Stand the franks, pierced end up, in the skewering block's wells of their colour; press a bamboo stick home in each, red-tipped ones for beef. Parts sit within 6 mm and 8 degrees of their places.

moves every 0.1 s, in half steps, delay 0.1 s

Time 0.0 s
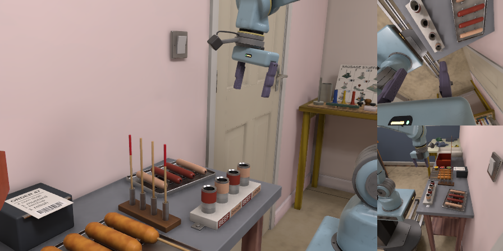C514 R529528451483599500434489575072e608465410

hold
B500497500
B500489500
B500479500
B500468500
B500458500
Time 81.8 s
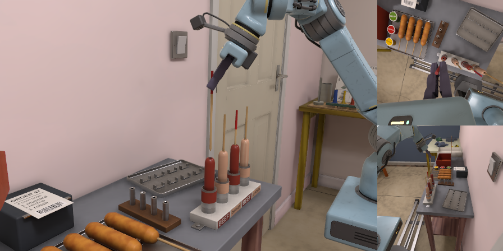C514 R511523421449586503507501600003e587484484

hold
R500508500
R500516500
R500522500
R500524500
R500532500
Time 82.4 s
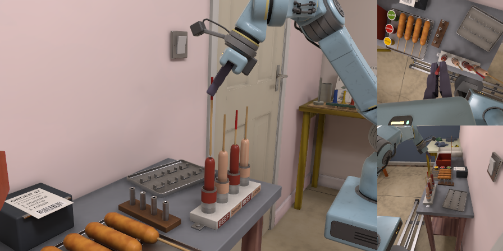C514 R511528421449586503507501600003e586485485

R500542500
R500552500e485512510
R500558500e483514511
R500558500e485514507
R502556499
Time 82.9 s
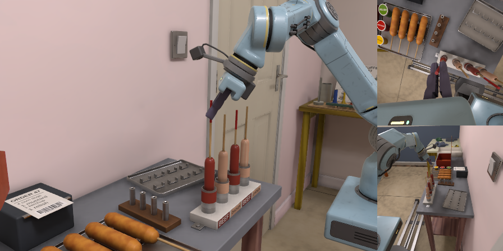C514 R511543421449586503507501600003e583487486

R500548500
R498534501
R498520501
R497512500
R497512500
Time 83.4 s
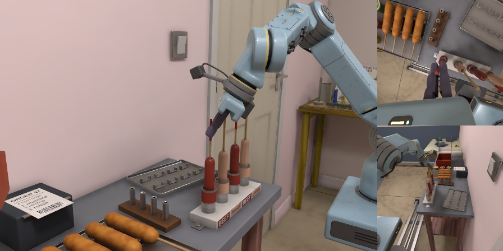C514 R511548421449586503507501600003e581489486

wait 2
R500502500
R500494500
R500490500
R499488498
R499492498
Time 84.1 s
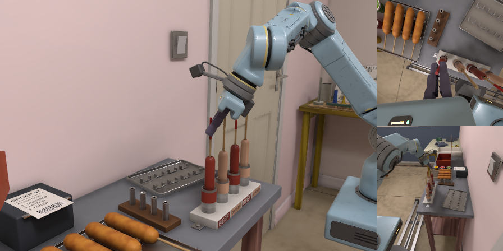C514 R511547421449586503507501600003e582489486

R500496500
hold
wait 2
R500506500
R500510500500500500514
R500510500
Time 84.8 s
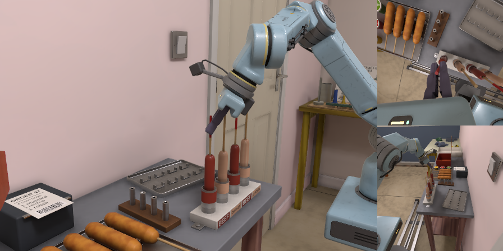C514 R511547421449586503507501600004e582489486

hold
hold
hold
hold
R504494505
R506484508500500500510
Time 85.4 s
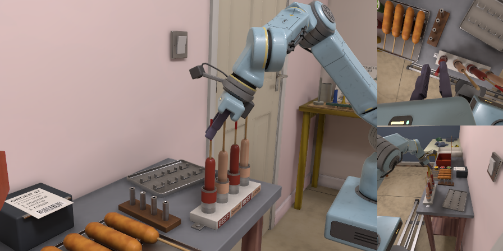C514 R511547421449586503507501600020e582488486

R510464509e515488511
R511444507499500498529
R508430504499500496500
R506424501500500497534
R503434500500500497500
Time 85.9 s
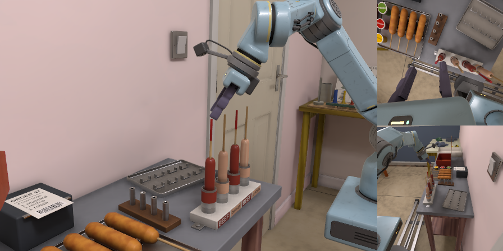C514 R514532422451587503507501600057e587484487

R503446500500500497500e505496493
R500462500
R499478498
hold
R500498500
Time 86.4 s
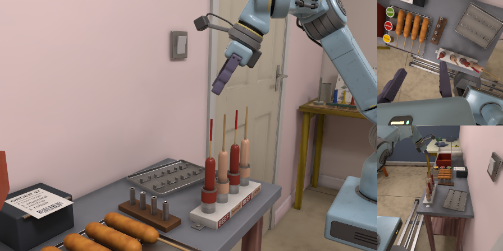C514 R514523422452588503507501600072e588483486

hold
hold
hold
hold
hold
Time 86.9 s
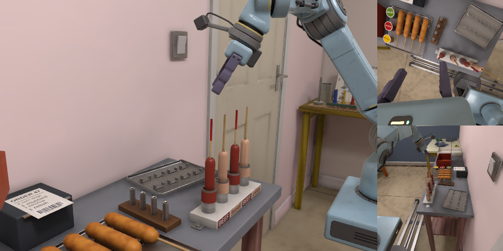C514 R514523422452588503507501600072e588483486

hold
hold
hold
hold
hold
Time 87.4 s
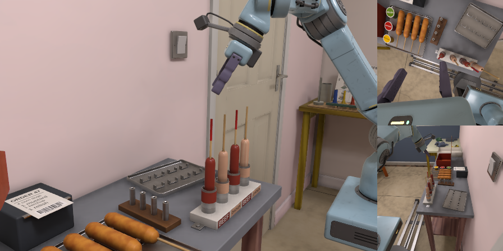C514 R514523422452588503507501600072e588483486

done
